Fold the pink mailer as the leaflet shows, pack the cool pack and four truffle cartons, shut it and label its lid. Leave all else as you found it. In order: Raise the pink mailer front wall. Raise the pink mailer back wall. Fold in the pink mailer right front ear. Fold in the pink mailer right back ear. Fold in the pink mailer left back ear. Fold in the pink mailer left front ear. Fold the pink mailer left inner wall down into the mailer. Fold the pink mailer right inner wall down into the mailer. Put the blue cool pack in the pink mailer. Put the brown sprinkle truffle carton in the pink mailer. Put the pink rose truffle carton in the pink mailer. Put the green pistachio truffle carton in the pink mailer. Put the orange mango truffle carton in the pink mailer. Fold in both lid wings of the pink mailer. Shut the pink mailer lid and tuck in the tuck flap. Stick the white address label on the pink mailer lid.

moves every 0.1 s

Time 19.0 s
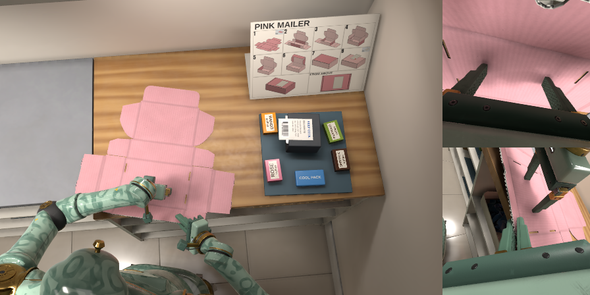C572 R466857306438551559510431571005e547827218 L445863331504596527401500513100e374829302

hold
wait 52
L499498499499500500500
R500500501499500500495 L496488501497498498503
R500499502493500500500 L487474509494491492503
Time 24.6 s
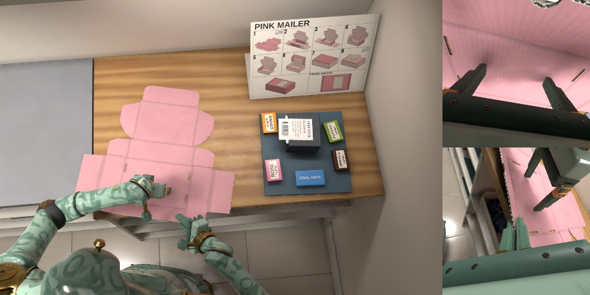C572 R466856307438552559511431572003e547827218 L444860332505597524401503511103e374828303

R500498503485500501500 L478464517490483486491
R500498506474500504500 L471464523486477482500
R501498509466500505500 L470468526483474480489
R501499511460500506500 L473477527481472482500e473493502
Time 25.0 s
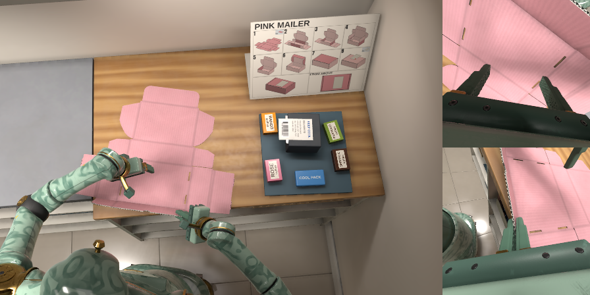C572 R466854309435565540512457589002e550825233 L434847340522597511405524480090e361823306

R501501512459500506500 L478486525480472485500
R502503512459500506500 L482492524479471487500
R502506512459501505500 L483494524478470488500
R502508511459501505500 L483495524476469488500e490495501
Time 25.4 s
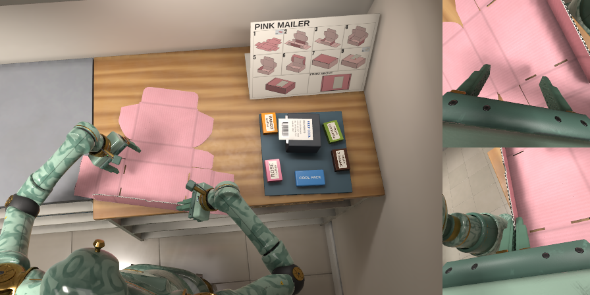C572 R467853315429571499513514598002e549820257 L425843350540591496429528436090e354821307

R501510511460501505500 L483495524476469487500e491497500
R501511511462501504500 L484495523477469487500e491497499
R500511510466501504500 L483495523477470488500e490497499
R500509507478501503500e485494525 L482495522477472488500e491497499
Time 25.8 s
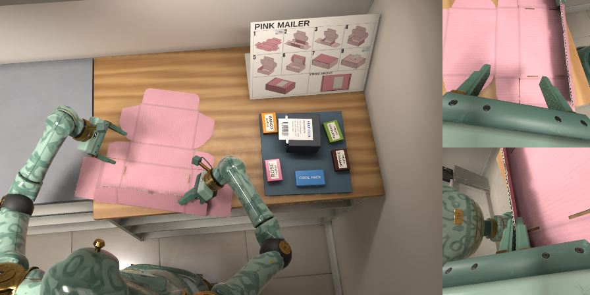C572 R468856319424552460509569572002e541818274 L417841361562577488474506404090e351819307

R499506503490501501500e494493514 L483496521477473489500e492497499
R499502499505501499500 L481498517475475490500e493496499
R499500495517500497500 L479500514472477489500
R499499491528500495500 L478501513471478488500
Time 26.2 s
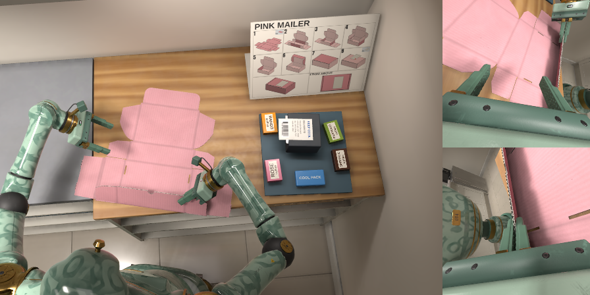C572 R468855319425558468511559580002e542816275 L409840368578561486507469405090e347817307

R499499488536500494500 L478501513471479489500
R499500487539500494500 L482501509477484492500
R499501487537499495500 L489501506485489494500e493497501
R500501490529499497500 L495501504493495497500e494497500
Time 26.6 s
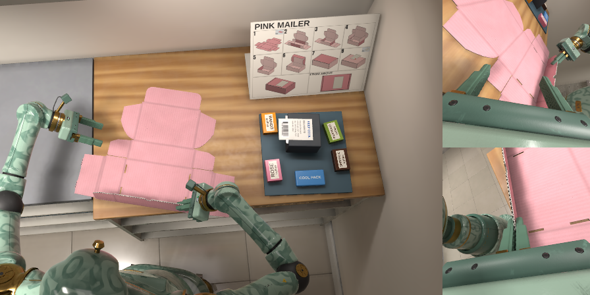C572 R467853315429570500514515598002e552816259 L403840371587548487520443420090e345815307

R502500493520499501500
R503497496510500504500 L501500501500500500500
R503494498504500506500 L501500499
R502493500502500507500
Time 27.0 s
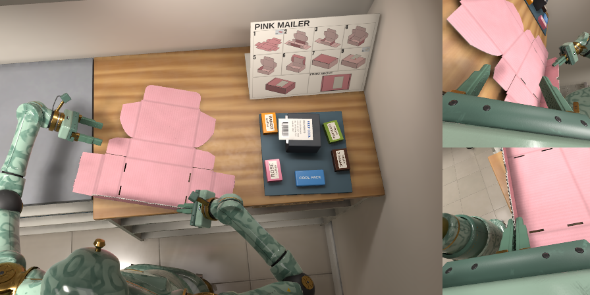C572 R468851313425565512514497599002e555816251 L402840372588547488520441422090e344815307

R502495500501500505500
hold
hold
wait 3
R499499498
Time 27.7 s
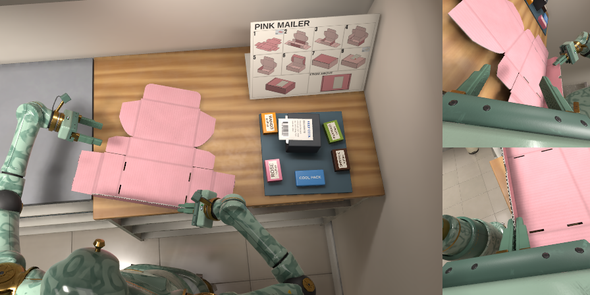C572 R469850313424563513514496599002e556816249 L402840372587547488520441422090e344815307

hold
hold
hold
L501508500
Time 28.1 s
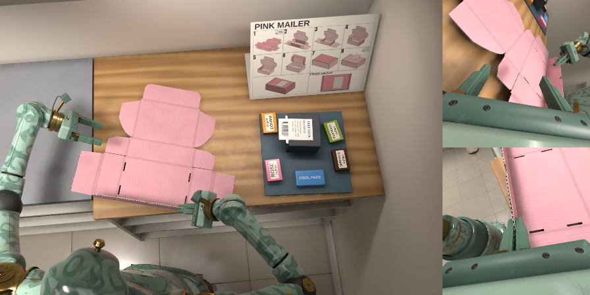C572 R468850312424563513514496599002e556815249 L402840372587547488520441422090e344815307

L502517500
L505526499
L510529497
L518523496
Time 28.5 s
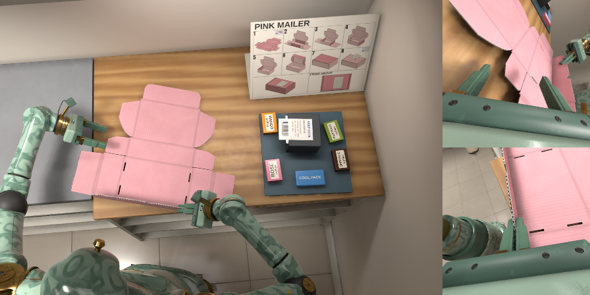C572 R468850312424564513514496599002e556816249 L404849372588547487520441422090e348818307

L525513495
L530506494
L532502494502500500503
L532501495503501500500
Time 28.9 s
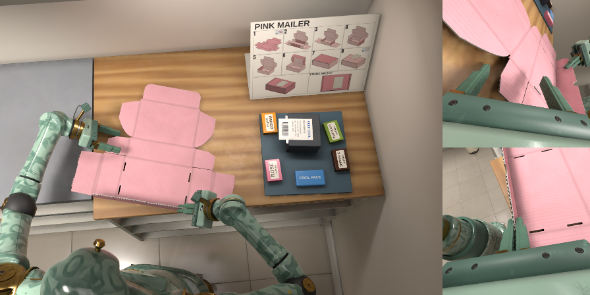C572 R468850312424563513514496599002e556815249 L416854369588547488520442421093e352821306

L530501495504502500493
L523501496504502499500
L516501496503502499500
R499501499499500499500 L507501497506503500500
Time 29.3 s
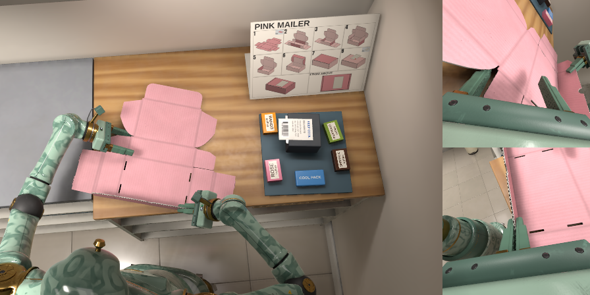C572 R468850313424563513515496599002e556816249 L426855368587547488518445418086e357823306

R498503499499499498500 L501502498512506500500
R496505499499499495500 L497506498522512499500
R496507500499499492500 L496508498529517499489
R497506500499498493500 L495509500531518498500
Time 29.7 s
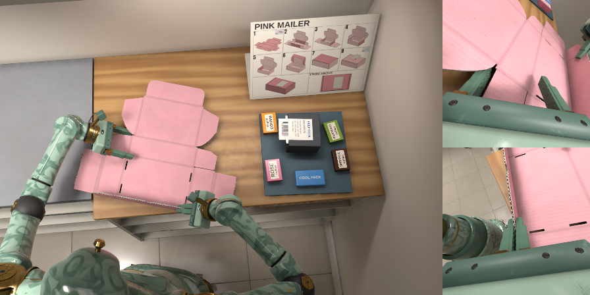C572 R467852313428568514516497599002e555816251 L426857367586550488504471404081e357824305

R498504499499498495500 L496507502527516497472
L497499502518511493500
L500489499509506490475
L499483493503502488500
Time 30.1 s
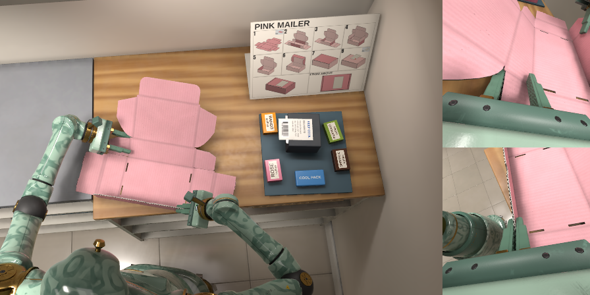C572 R467853313431571513515497599002e555816253 L424856368588545488487499401030e359824305

L499482487500501488490
L499485481499501489490e492514483
L499489479499500492479e492515480
R499502501 L500495481499500495500
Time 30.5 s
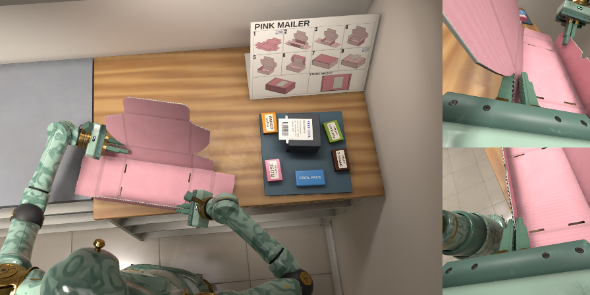C572 R467853313431571512514497599002e554816253 L423851363594533487486500401013e355830298

L497496490500500497500
L498498495
hold
L500500499
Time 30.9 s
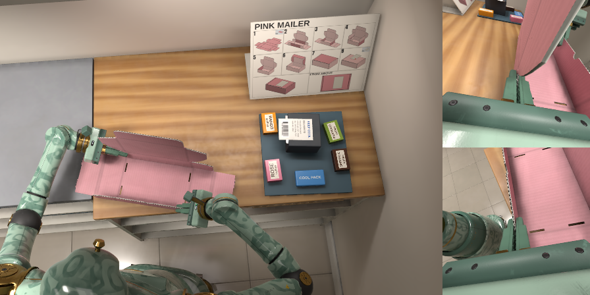C572 R467853313431571513514496599002e554816253 L423850359594531486486500401002e354831296

hold
hold
L500500499
hold
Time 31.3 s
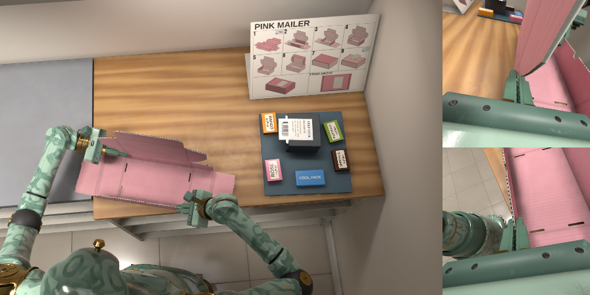C572 R467853313431571513514496599002e554816253 L423850358594531486486500401002e354831296

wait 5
L501498499
hold
hold
hold
R500500500500500500500
hold
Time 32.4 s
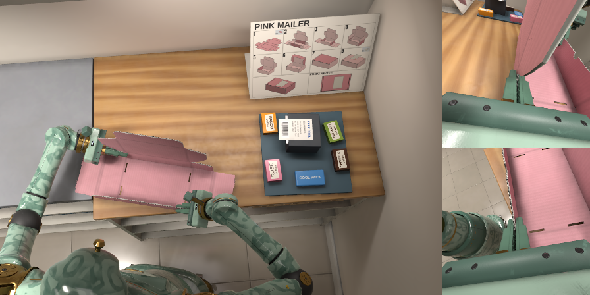C572 R467853313431571513514496599002e554816253 L423850358594531486486500401002e353831296

hold
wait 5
R500500500500500500527
hold
hold
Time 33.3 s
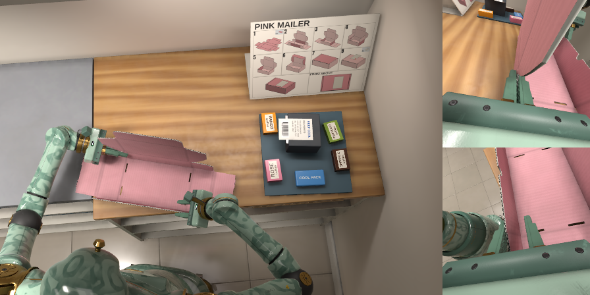C572 R467853313431571513514496599029e554816253 L423850358594530486486500401002e354831295

hold
R502500498
R510501495499499503500
R522502491498499507500
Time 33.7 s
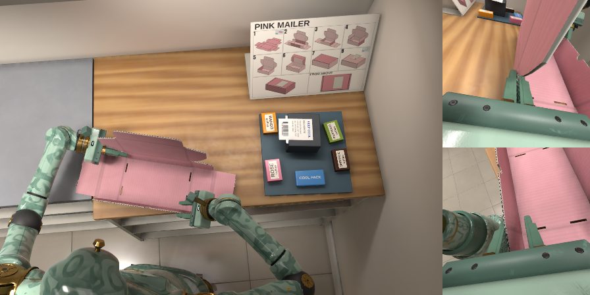C572 R468853312430571512514497599029e555815252 L423850358595530486486499401002e354831295

R540502486499500512500 L500500499
R553502482500500515503
R557502480501500515500
R550503479501500514486
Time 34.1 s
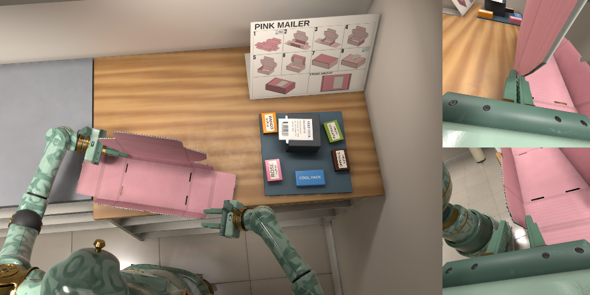C572 R491854305417554512514500599031e564805236 L423850358595530486486500401002e354831295

R530505473501500510500
R506506469501500507482e504488478
R484505477e499500487
R472503490
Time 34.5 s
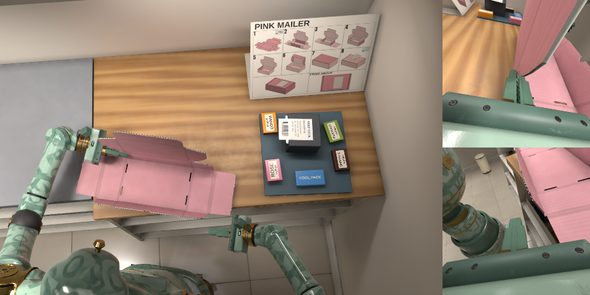C572 R492856295413547513514500599000e566799228 L423850358595530486486500401002e354831295

R466500501
R468498507
R479495515
R491493522500500501514
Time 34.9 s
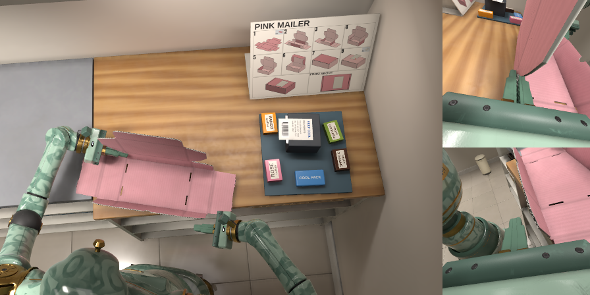C572 R481855299413547512514500599000e563807231 L423850358595530486486499401002e354831295

R500493526500500502509
R502494526501500502526
R499497523501500503500
R493499518501500505522
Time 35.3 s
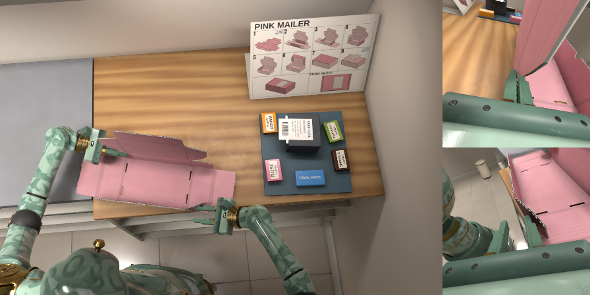C572 R481853308411544512514500599028e560812238 L423850358594530487487500401002e354831295

R487500514501500506500
R482499512501500507510
R477499509501500509500
R474499507502500510500
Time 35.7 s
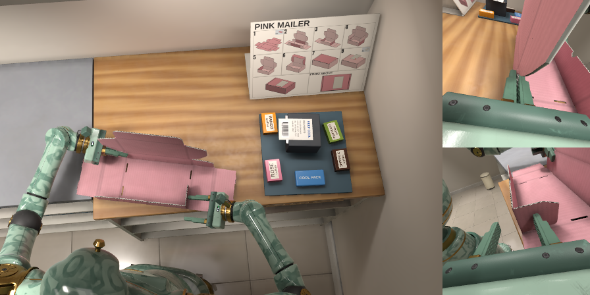C572 R474853314407534512513501599059e554819242 L423850358595530487487500401002e354831295

R474500504502500510500
R476500503501501509486
R481500502501501506500
R488500500501500503477
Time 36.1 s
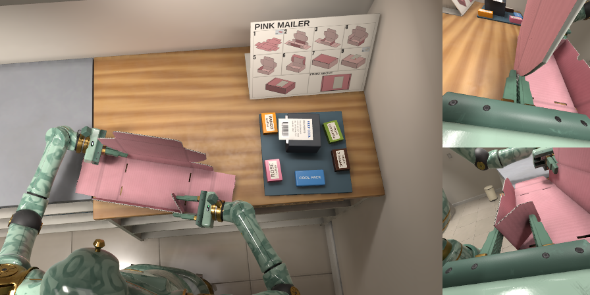C572 R464853315403521513514500599031e547827243 L423850358594530486486500401002e354831295

R493500498
R496500497500500501490
R497499497500500500490
R498499498500500500487
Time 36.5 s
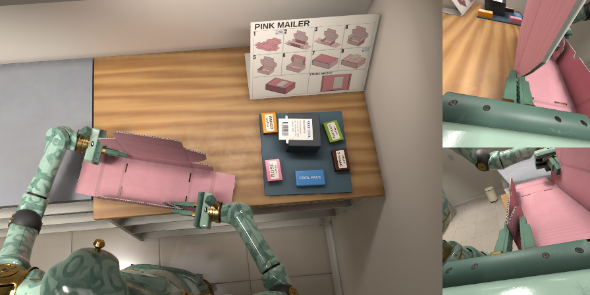C572 R462853314403521513514500599013e547828243 L423850358595530486486500401002e354831295

hold
hold
hold
hold
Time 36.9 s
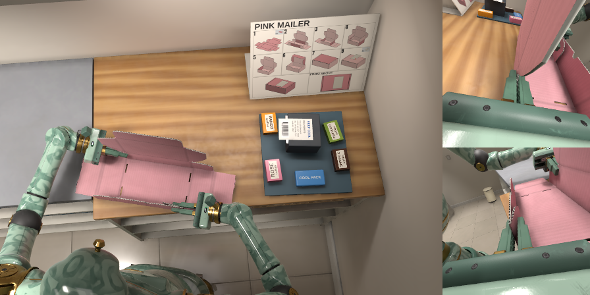C572 R462853314403521515515500599007e547828242 L423850358594530486486499401002e354831295

hold
R500500498499498500514
R500500498499498500513
hold
hold
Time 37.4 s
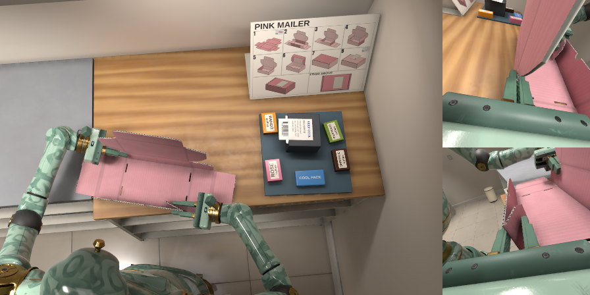C572 R462853314403521514514500599020e547828242 L423850358595530486486499401002e354831295

R500499500
R502499500
R506499500500500498514
R515500500500500496500
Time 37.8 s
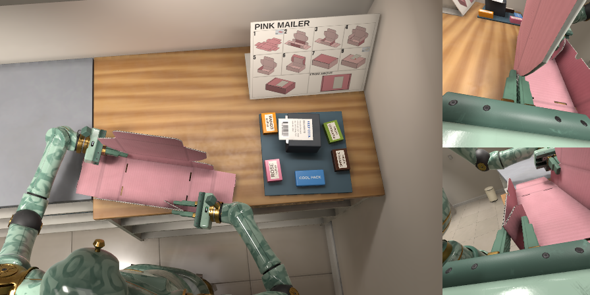C572 R463853314403522514514500599025e547827243 L423850358595530487486499401002e354831295

R525500499499500494525
R537500497498500491500
R545499498498500489495
R546499506499499490500
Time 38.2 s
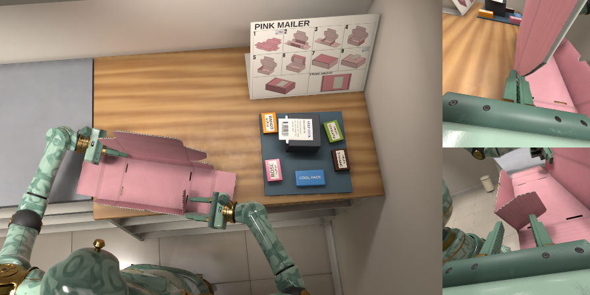C572 R478853314407533513514500599045e555818241 L423850358595530486486500401002e354831295

R542500519499499491482
R537500537499500493500
R531500550499500495482
R526500555499500496500
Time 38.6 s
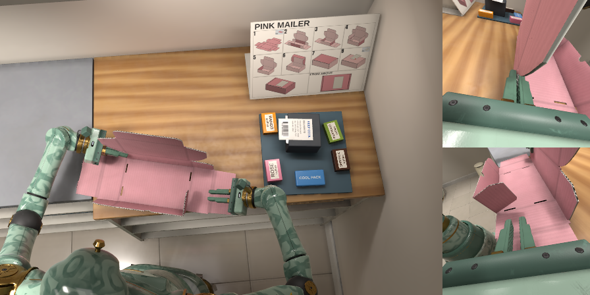C572 R494853327410543512514500599008e556815251 L423850358595530487486499401002e354831295

R521500555499500497491
R515500552500500497500
R507500547
R493500537500501498500
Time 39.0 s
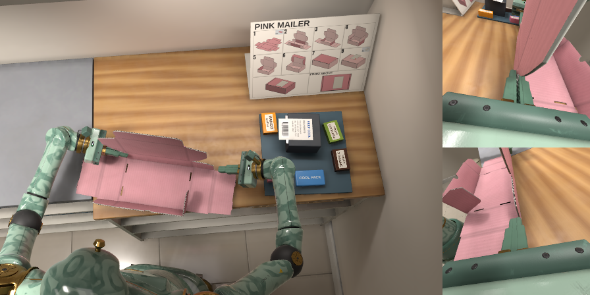C572 R500853346412545511513501599000e546814271 L423850358595530486486499401002e354831295

R481500525500501498500
R472500512
R470500502501500500514
R478500492501500501508
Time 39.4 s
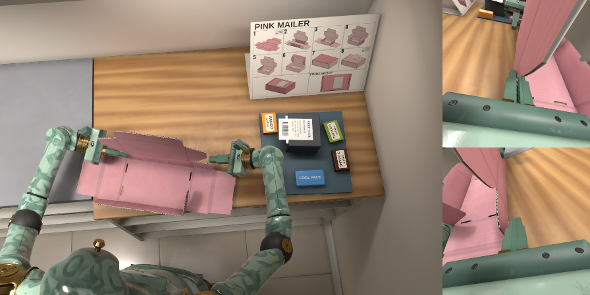C572 R492853355412547512513501599000e541815277 L423850358595530486486499401002e354831295

R486499485500500502524
R489499483500501504500
R487500486501500505521
R482500490501500507500
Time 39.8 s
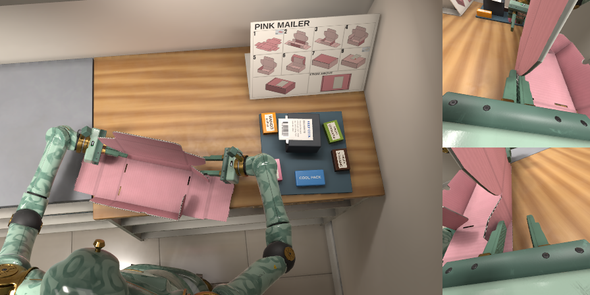C572 R486853350411543513514501599038e543818271 L423850358594530485485500401002e354831296

R478499494501500508509
R474499498501500510500
R473499501502500510500
R474500502502500510500
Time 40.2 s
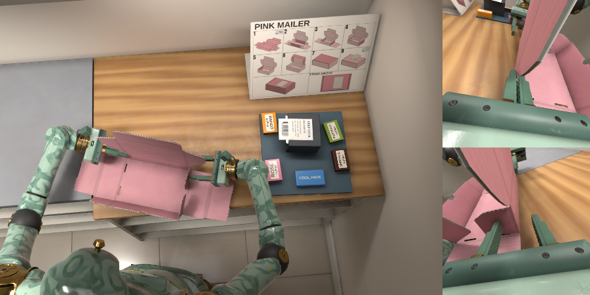C572 R476853348406530513514500599054e538823271 L423850358594530485485500401002e354831296

R477500503501500509487
R482500504501500506500
R488499505501500503473
R494499505
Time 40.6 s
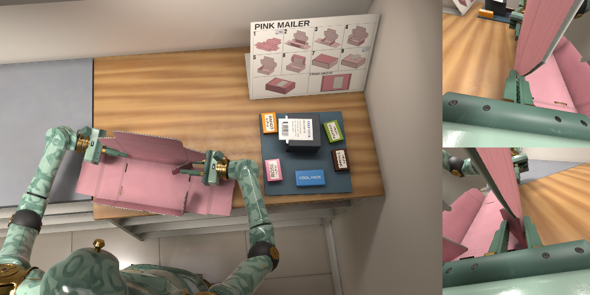C572 R468853350403521513513500599022e532826273 L423850358595530486486499401002e354831295

R498500504500500501490
R499500503500501500478
R500500502500501500500
hold
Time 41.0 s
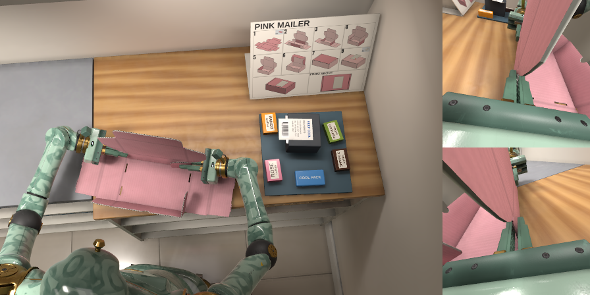C572 R467853351403520513513500599007e531826274 L423850358595530486486500401002e354831295

hold
hold
R500499500500500500515
R500500500500500500513
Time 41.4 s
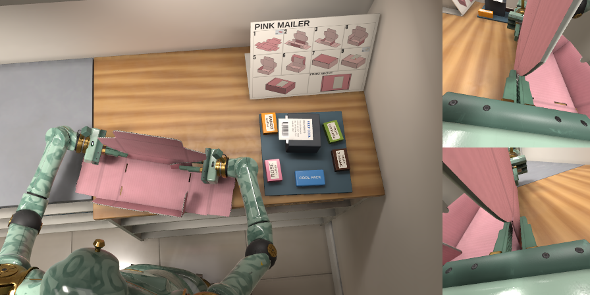C572 R467853351403520513513500599015e531826274 L423850358594530486486500401002e354831295

hold
hold
R500499499500501499500
R502499498
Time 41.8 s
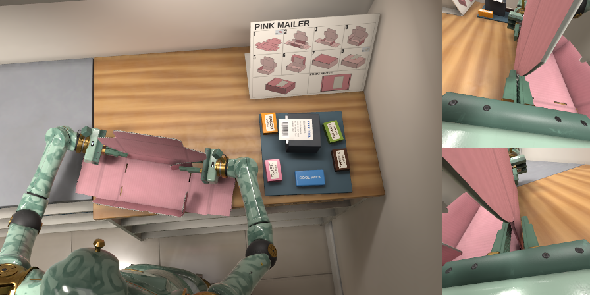C572 R467853351403521513514500599020e531826274 L423850358594530486486500401002e354831295

R506500497499500498514
R513500496499500496500
R522499494499500494528
R535499492499500492500
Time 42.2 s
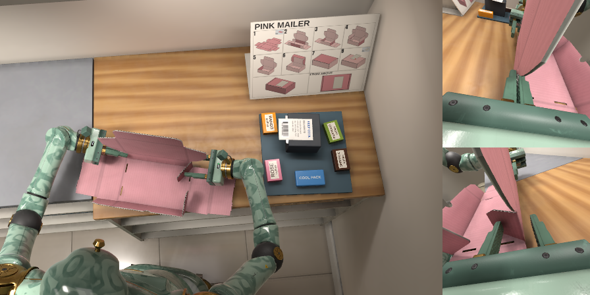C572 R474853349405527513514501599050e535824272 L423850358595530486486500401002e354831295

R542499490499499490497
R542496486502498486500
R533491480507495482485
R521484473514490478500e530480479
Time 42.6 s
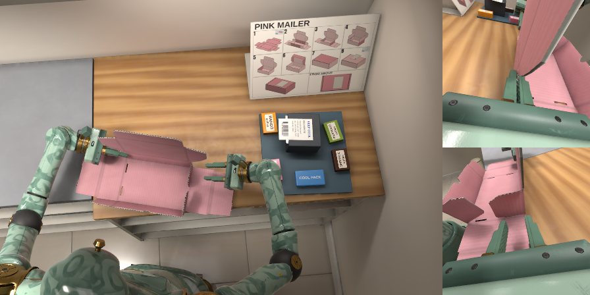C572 R490851342413547512508491599032e547817266 L423850358595530486486500401002e354831295

R508480469519485475491e526479481
R498480474521482474500e519480489
R492482481522480474500e511483499
R488485487522479474500
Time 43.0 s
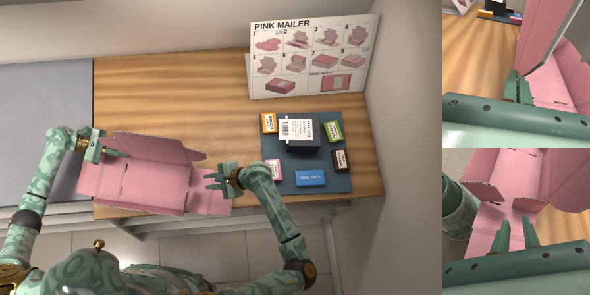C572 R489843333433573511475464590023e556809261 L423850358595530486486500401002e354831295

R486487491522478474507
R486488493522478474500
R486488493521478475505
R485491494519477474500
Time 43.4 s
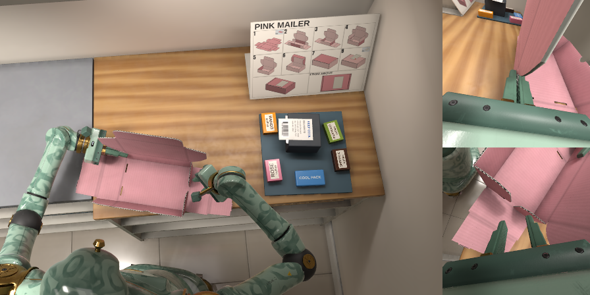C572 R484838330459589519435457563035e555805267 L423850358595530486486500401002e354831295

R485494496517477472500
R483499499515477471500
R483503501513478470500e472499537
R484506501512480471500e470501534
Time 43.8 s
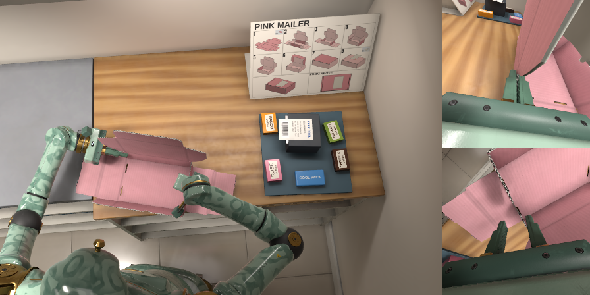C572 R478839329486595529408477533035e547804280 L423850358595530486486499401002e354831295

R486510501512483474505e472504526
R491519501513489482500e481515508
R496526501515495490494
R499530500517499495500
